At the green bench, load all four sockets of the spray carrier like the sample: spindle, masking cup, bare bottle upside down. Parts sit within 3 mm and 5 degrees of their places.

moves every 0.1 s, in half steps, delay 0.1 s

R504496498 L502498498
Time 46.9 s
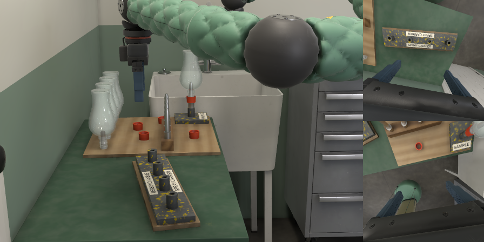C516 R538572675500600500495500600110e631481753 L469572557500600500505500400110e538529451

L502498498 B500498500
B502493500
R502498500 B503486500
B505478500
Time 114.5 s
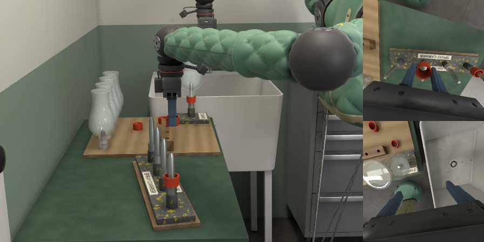C516 R517572752500600500495500600110e610482832 L487596575500600500504500400036e564536475

L482484396
L484490410
L488498428
L492504452
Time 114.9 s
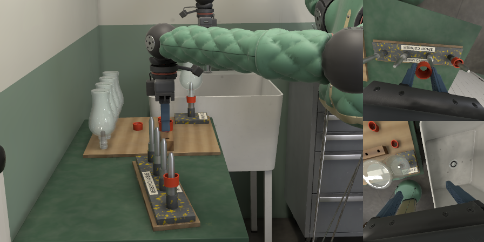C516 R517572752500600500495500600110e610482831 L484594556500600500504500400036e575536468

L496508474
L500506490
hold
L502498500
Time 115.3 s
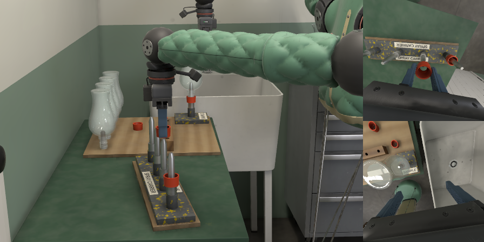C516 R517572752500600500495500600110e610482831 L483595552500600500504500400036e577537468

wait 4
L502498502
hold
hold
hold
L502506500
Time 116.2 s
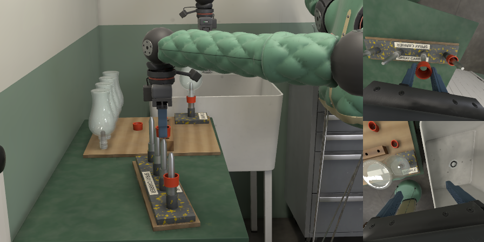C516 R517572752500600500495500600110e610482831 L483596553500600500504500400036e577537468

L502518500
L502524500
L502526498
L502538498
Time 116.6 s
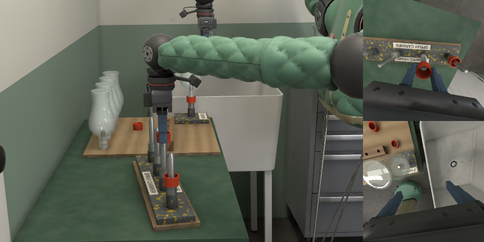C516 R517572752500600500495500600110e610482831 L483601553500600500504500400036e577539468

L502552500
L502562500
L502562500
L502548500
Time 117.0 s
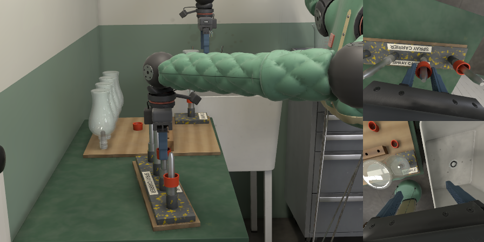C516 R517572752500600500495500600110e610482831 L483614553500600500504500400036e576544468

L502526500
L502510498
hold
hold
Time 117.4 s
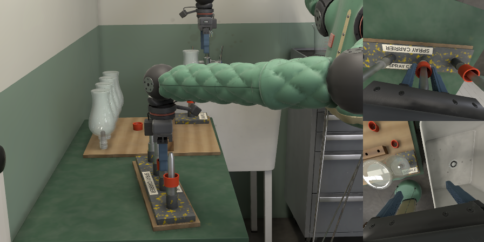C516 R517572752500600500495500600110e610482831 L483617553500600500504500400036e576545469

hold
L502498498
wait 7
L502498500500500500511
hold
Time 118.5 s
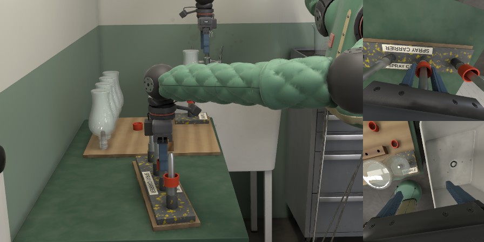C516 R517572752500600500495500600110e610482831 L483617553500600500504500400037e576545468

hold
hold
L502496500500500500512
L502484500
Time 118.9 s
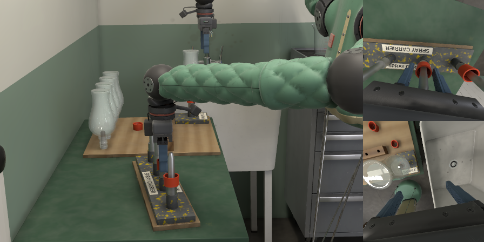C516 R517572752500600500495500600110e610482831 L483617553500600500504500400059e576545469

L502464500
L502440500
L502418500
L500412510
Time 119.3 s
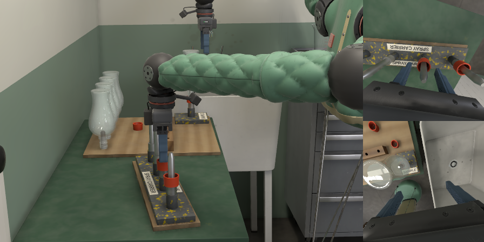C516 R517572752500600500495500600110e610482831 L483606553500600500504500400059e577542468

L498420526
L492438554e450478528
L486454580
L482470598
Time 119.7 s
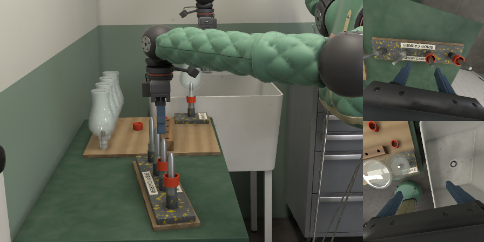C516 R517572752500600500495500600110e610482831 L481592564500600500504500400059e568537472

L482482606
L482494608
L482502608e416500568
L484508606
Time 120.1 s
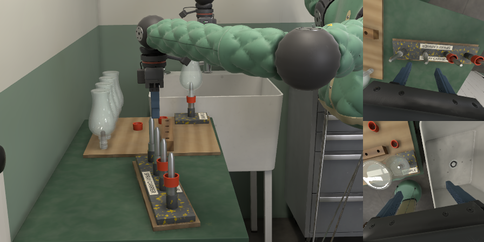C516 R517572752500600500495500600110e610483831 L476591587501600500504500400059e551537485

L484510604
L482512604
L482516604
L482520604
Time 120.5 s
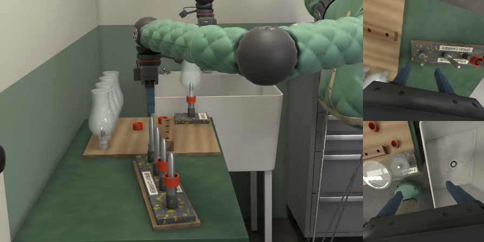C516 R517572752500600500495500600110e610483831 L471594610501600500504500400059e535539501

L484520602e436510588
L484522602
L484522600
L484526602
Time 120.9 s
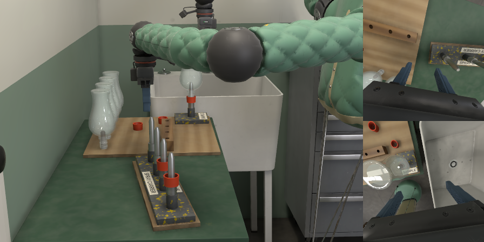C516 R517572753500600500495500600110e610482831 L467600633501600500504500400059e523541519

L482524602
L482528602
L482530602
L484530600
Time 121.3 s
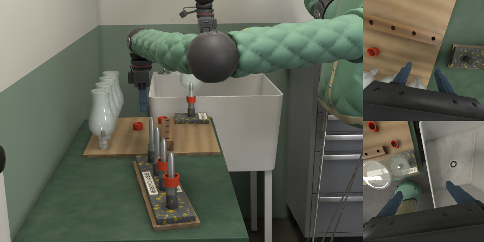C516 R517572753500600500495500600110e610482831 L462606656501600500504500400059e513545540

L484530596
L484532598
L484534598
L484536596
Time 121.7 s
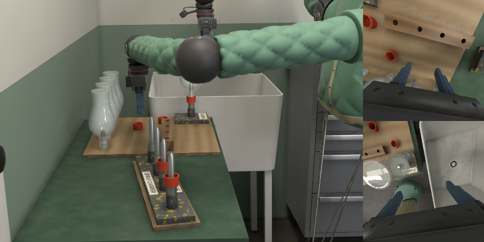C516 R517572753500600500495500600110e610482831 L458614677501600500504500400059e507549561

L484540598
L484540588
L488536574
L492532552
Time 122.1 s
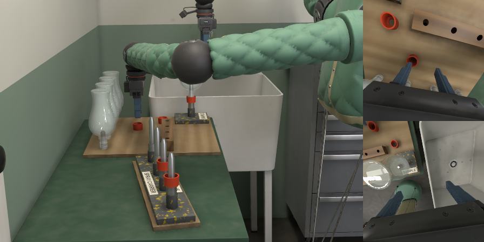C516 R517572753500600500495500600110e610481831 L454623697501600500504500400059e505554581

L496524530
L498514512
L500504504
L502498500
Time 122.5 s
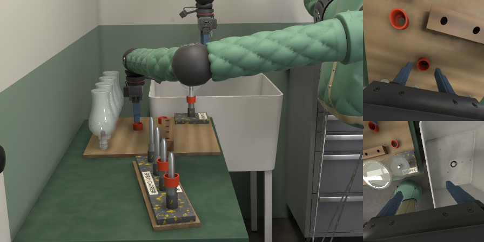C516 R517572752500600500495500600110e610481831 L453627701501600500504500400059e505557586

hold
hold
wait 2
L504496496
hold
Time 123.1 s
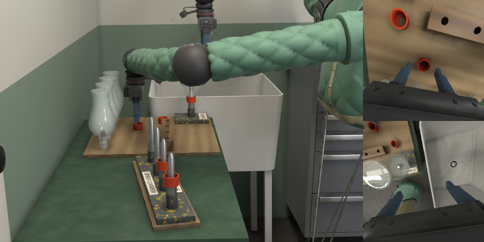C516 R517572753500600500495500600110e610481831 L453627701500600500504500400059e505557586

L502496496
hold
hold
L502518498500500500497
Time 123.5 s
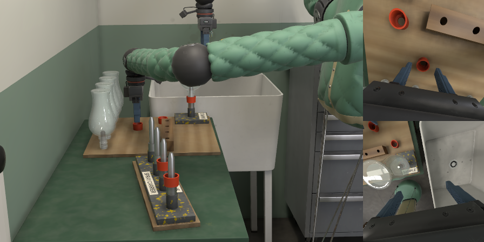C516 R517572753500600500495500600110e610481831 L453627701500600500504500400059e505557586

L502538498
L502540498
L500524500500500502493
L502512498
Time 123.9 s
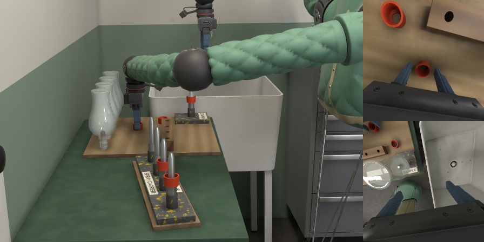C516 R517572753500600500495500600110e610481831 L453635701500600500504500400049e506560587

hold
L502496498
L502496500500500500484
hold
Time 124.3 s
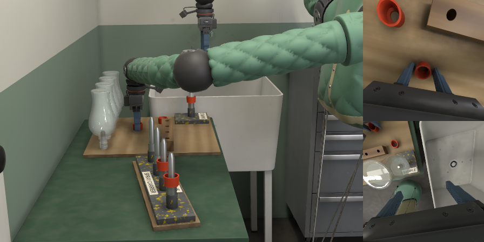C516 R517572752500600500495500600110e610481831 L453636701500600500504500400036e506561587

L502492498
L502476492
L504456484
L510438460
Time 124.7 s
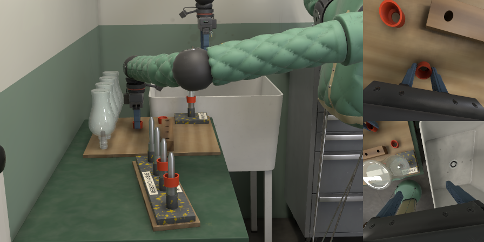C516 R517572753500600500495500600110e610481831 L453631700500600500504500400036e506558585

L514426432
L518432414
L520438404
L520446400
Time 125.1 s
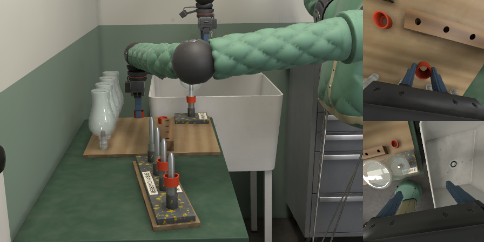C516 R517572752500600500495500600110e610481831 L457617683499600500504500400036e506551566

L520452398
L520456394
L522462394
L522464394
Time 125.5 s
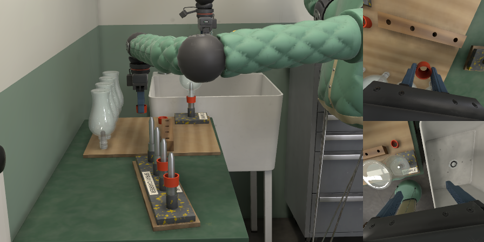C516 R517572752500600499495501600110e610482831 L461608661500600500504500400036e511546544

L522464392
L520466394
L520468388
L522472392
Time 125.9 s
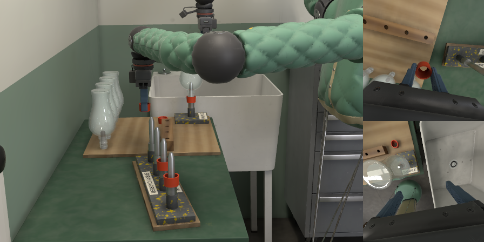C516 R517572752500600500495500600110e610482831 L466601637500600500504500400036e520542523

L522474392
L522474390e552486418
L522476390
L522478392
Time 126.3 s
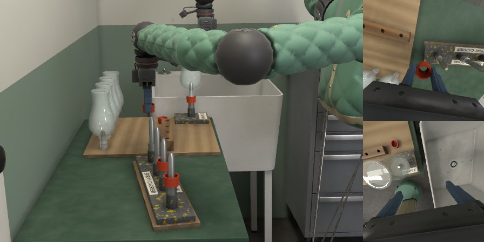C516 R517572752500600500495500600110e610482831 L471596614500600500504500400036e533539504

L522482388
L522484390
L522488394
L520496408e554496450
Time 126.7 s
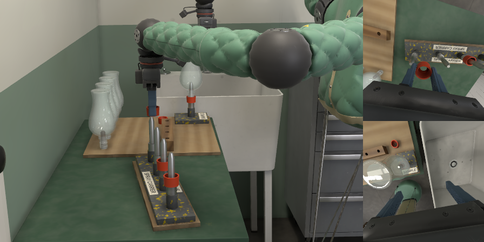C516 R517572752500600500495500600110e610482831 L475593591500600500504500400036e548538487

L516502424
L510508450
L506512472
L504506488
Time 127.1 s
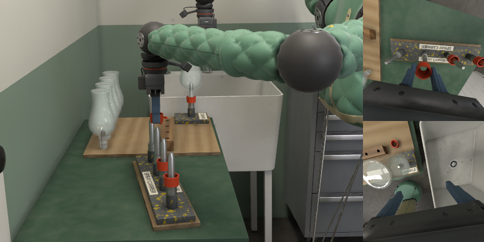C516 R517572752500600500495500600110e610482832 L478595579500600500504500400036e557538481

hold
L502496498
L502496498
L502498498
L502508500
